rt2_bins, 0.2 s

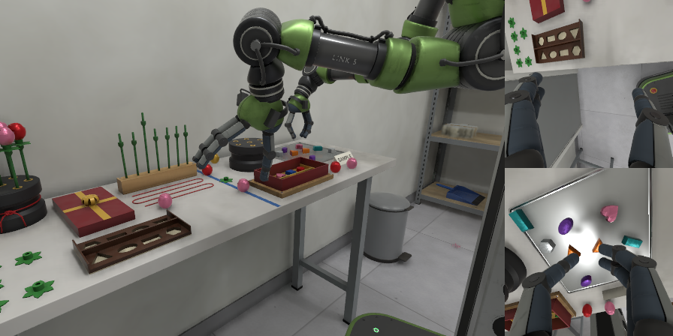R 540 -303 79, -3 0 -100, -51 -86 2, 28, tips 0 -23 145, 12 22 146, -12 22 147. L 390 351 151, 38 23 -90, -41 -83 -39, 126, tips 0 75 145, 12 -74 147, -12 -74 147. Base. Camera 63 819 334, 50 -81 -31, -85 -52 -1

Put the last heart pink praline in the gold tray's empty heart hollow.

0 135 109 127 126 129 79 199 128 128 128 128 128 128 128 128 128 128 128 128 128 128 128 0 128 128 128 128 128 128 128 128 128 128 128 128
